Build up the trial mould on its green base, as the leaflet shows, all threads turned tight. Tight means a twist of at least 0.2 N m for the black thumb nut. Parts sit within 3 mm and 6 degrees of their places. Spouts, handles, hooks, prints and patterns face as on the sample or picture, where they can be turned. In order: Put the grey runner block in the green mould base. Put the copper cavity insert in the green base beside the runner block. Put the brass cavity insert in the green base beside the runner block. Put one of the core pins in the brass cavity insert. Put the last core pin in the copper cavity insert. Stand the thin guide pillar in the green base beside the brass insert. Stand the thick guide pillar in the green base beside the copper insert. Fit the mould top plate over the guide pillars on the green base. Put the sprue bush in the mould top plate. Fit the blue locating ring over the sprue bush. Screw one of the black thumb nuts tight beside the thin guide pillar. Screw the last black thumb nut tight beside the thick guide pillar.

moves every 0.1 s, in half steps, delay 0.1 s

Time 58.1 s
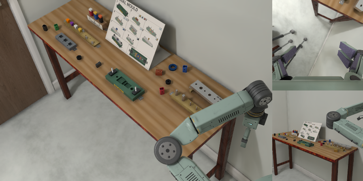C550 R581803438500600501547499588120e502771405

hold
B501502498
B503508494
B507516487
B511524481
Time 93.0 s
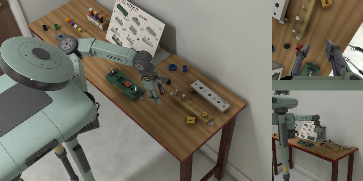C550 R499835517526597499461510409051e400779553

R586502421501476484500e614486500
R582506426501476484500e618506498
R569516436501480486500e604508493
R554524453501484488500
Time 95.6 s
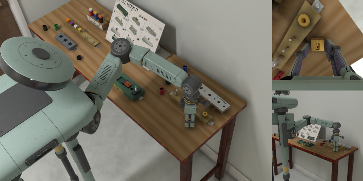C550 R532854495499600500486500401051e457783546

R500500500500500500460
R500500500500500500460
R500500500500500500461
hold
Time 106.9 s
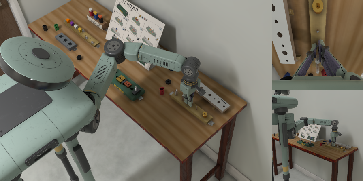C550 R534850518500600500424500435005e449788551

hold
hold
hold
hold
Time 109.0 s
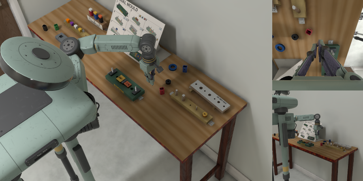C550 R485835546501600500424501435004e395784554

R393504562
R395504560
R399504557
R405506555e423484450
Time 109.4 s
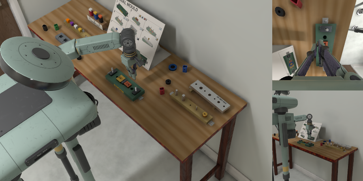C550 R463836558501600500424500435004e374790547

R424508542e444476457
R442512533e462490470
R469520518
R490526507
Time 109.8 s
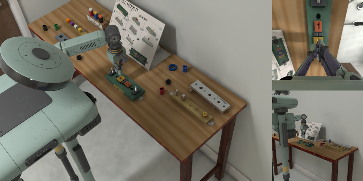C550 R446837568500600500424500435004e361788538

R502518500
hold
R500500500
hold
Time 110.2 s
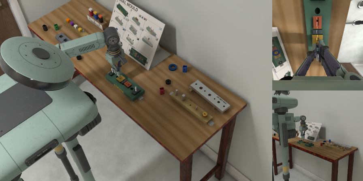C550 R445841569500600500424500435004e360790538

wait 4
R500502502
R500506502
R502510500
R502510500
R500510500
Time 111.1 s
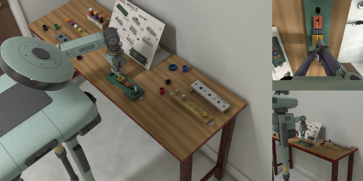C550 R445842569500600500424500435004e360790538

R500512500
R500512500
R500510500
R500510500
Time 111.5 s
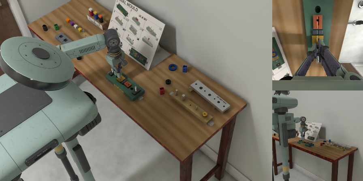C550 R445844569500600500424500435004e360791538

R500512500
R500512500
R500512500
R500510500
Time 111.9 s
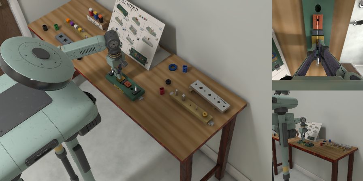C550 R445846569500600500424500435004e360793539

R500508498
hold
hold
R500502500500500500510
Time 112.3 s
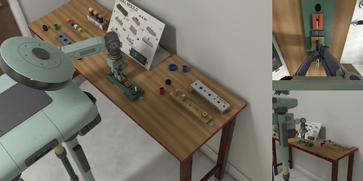C550 R445848569500600500424500435004e360793538

hold
hold
hold
hold
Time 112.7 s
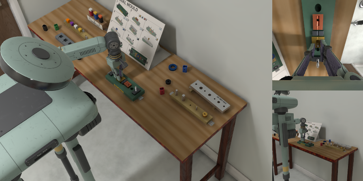C550 R445848569500600500424501434016e360793538

hold
hold
hold
R500486500500500500503
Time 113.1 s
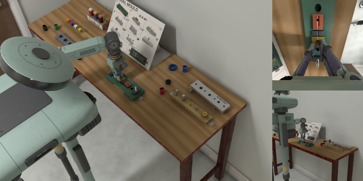C550 R445848569500600500424500434016e360793538

R502468498
R510448493500500498500
R525442483502500494500
R550450467504500492500
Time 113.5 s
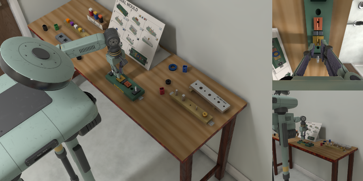C550 R446842568501600500425501434019e360791538

R572468450503500490500
R589486439503500488500
R600494429503500486500
R602500429503500486500
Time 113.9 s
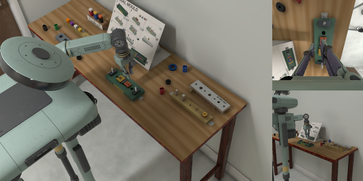C550 R462834557509600503425509435019e367787542

R604500428503500484500
R604502428503500484500
R604500427505500484500
R604500427505500486500
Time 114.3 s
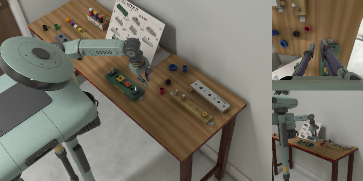C550 R481834544518598506426517435019e381784549

R604500427505500486500
R604500428503500484500
R606500426503500484500
R604500428505500484500
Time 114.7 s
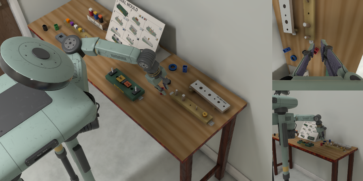C550 R506834526529595510429528436019e401780554

R602500429505500484500
R591502437505500486500
R577500448503500488500
R554500465502500492500
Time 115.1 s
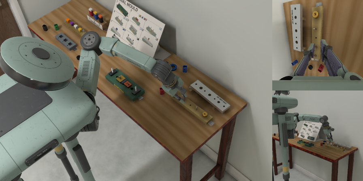C550 R524835514537592513432536436019e424777554

R533500478
R517500489
R506500496502502498500
hold
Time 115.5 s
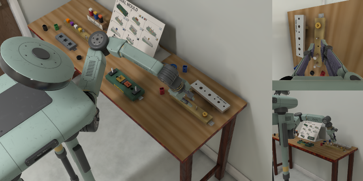C550 R532835508540591513433539437019e434776552

R500500502500500498500
hold
hold
hold
R506506502496500508500
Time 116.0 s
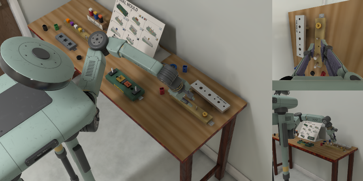C550 R532835508541590514433540437019e433776552

R514512505495500516500
R524522509491500528500
R529528511488500537500
R529534511486500543500
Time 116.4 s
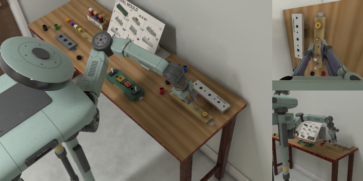C550 R535837509530595510429530436019e439777551

R524538509486500541500
R516538503490500531500
R508536502495500518500
R502528502
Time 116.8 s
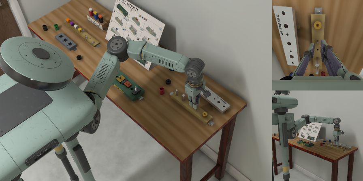C550 R540844511505600501425504434019e455782546

R500524500
R500514500
R500504500500500500500
hold
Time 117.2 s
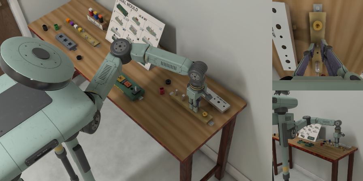C550 R540850511500600500425500434019e457784546

hold
R500500500500500500481
hold
hold
hold
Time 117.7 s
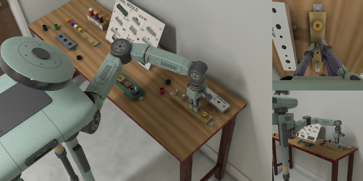C550 R540850511500600500425500434014e457784546

hold
hold
hold
hold
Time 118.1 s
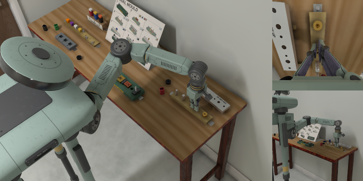C550 R540850511500600500425500434005e457784546

hold
hold
R500486500
R498470502
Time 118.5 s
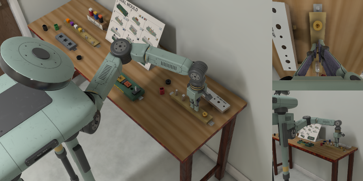C550 R540850511500600500425500434004e457784546

R492454504
R483448511
R457446524
R432452536
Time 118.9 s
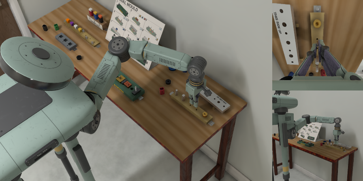C550 R538841512500600500425500434004e455780546

R406464549
R395478556
R391488560e383504528
R393494558
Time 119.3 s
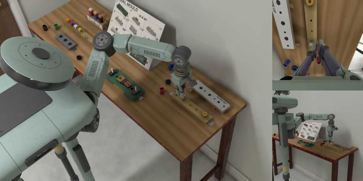C550 R521833521500600500425501434004e435776552

R389496560
R387496560
R389494560
R391496560
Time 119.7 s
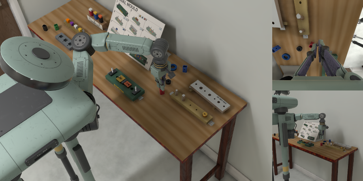C550 R501832532500600500425500434004e410778554

R389496560
R391498558
R395504558
R399514555
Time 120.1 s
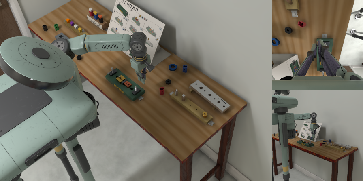C550 R475831546500600500425500434004e385782550

R420528542
R440540531
R471542516
R490534507
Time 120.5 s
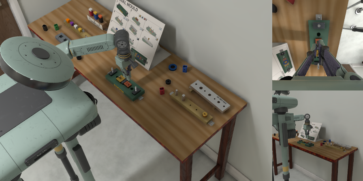C550 R457836555500600500424500434004e369788544

R500520502
hold
hold
hold
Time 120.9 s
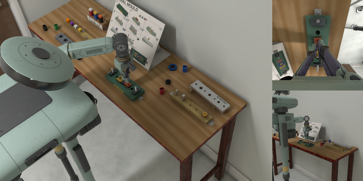C550 R456841556500600500425500434004e368790543

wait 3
R500502498
R502504496
R502506496
R500508498
R500510500
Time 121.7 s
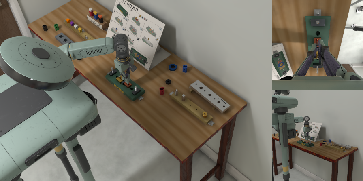C550 R456842556500600500425500434004e368790543

R500510500
R500512500
R500500500
hold
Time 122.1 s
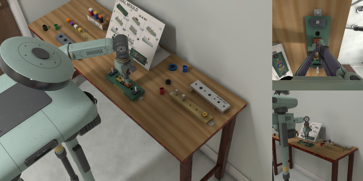C550 R456842556500600500425500434004e367791543

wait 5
R500502500
R500504500
R500508500
hold
hold
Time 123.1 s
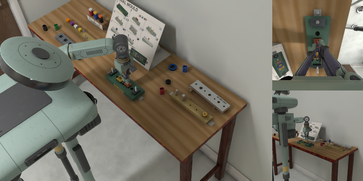C550 R456842556500600500425500434004e367791543

R500506500
R500506502
R502506500
R502506498
R500506498
R498506498
hold
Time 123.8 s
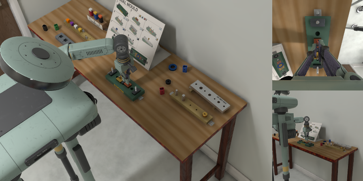C550 R456842556500600500425500434004e368791543

R496506500
R498506502
R498506504
R500506504
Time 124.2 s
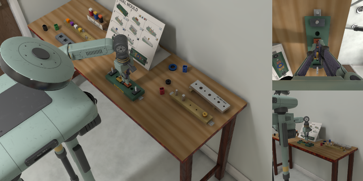C550 R456842556500600500424500434004e367791543

R502508504
R502502500
R500502498
R500504498
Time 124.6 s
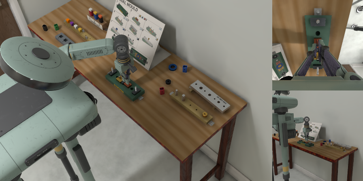C550 R456843556499600500425500434004e368791544

R500508500
R500508500
R500508500
R500508500
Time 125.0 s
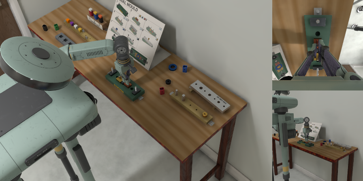C550 R456845556499600500425500434004e367792544

R500508500
R500508500
R500508500
R500508500
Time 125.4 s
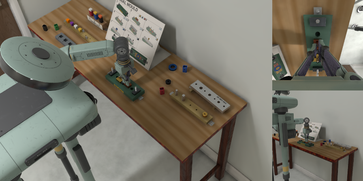C550 R456847556499600500425500434004e367793544

R500508500
R500508500
R500506500
R500508500
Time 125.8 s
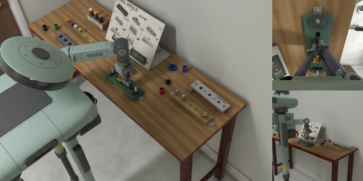C550 R456848556500600500425500434004e367794544

R500510500
R500512500
hold
R500510500
R500508500498500500500
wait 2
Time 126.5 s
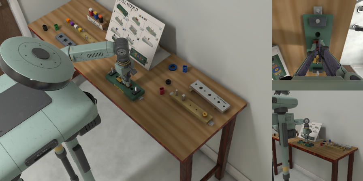C550 R456848556500600500425500434004e367794544

R500500500
hold
hold
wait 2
R500500500500500500510
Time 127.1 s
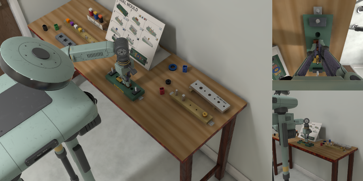C550 R456848556500600499425499434004e367794544

hold
hold
hold
hold
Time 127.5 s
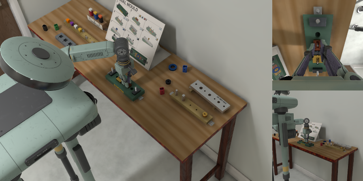C550 R456848556500600499425499434016e367794544

hold
R500486500500500500509
R502468500
R510450495502500496500
R523442489506500492500
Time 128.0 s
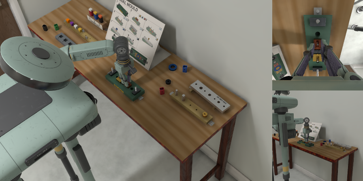C550 R456846556500600499425499434019e367792544

R547450480507500490500
R571464470509500487500
R590482461511500483500
R604494455513500481500
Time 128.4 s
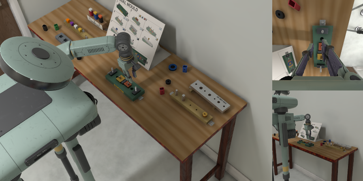C550 R466835552507600505425508435025e372787545

R612498450513500479500
R612500452513500479500
R612500450513500477500
R608500452513500479500
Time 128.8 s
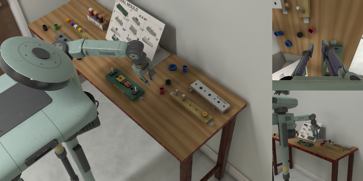C550 R488834542520597514427524436025e387784552

R594500457511500481500
R580500466509500484500
R555500477505500488500
R535500484504502492500
